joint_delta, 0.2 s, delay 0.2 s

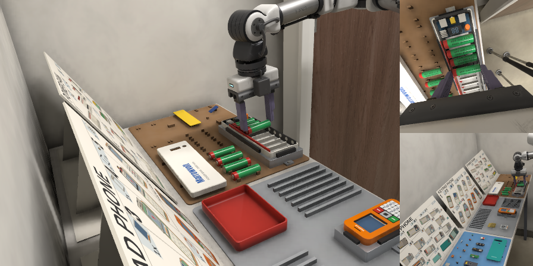R joints 95 96 -93 127 -86 88 -82, 552 -204 65, -7 -2 -100, -91 -41 7, 64. Torso joints 610. Base. Camera 670 556 405, 3 -90 -43, -99 2 -10

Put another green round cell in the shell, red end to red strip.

R506490493505484485499491 B500500500
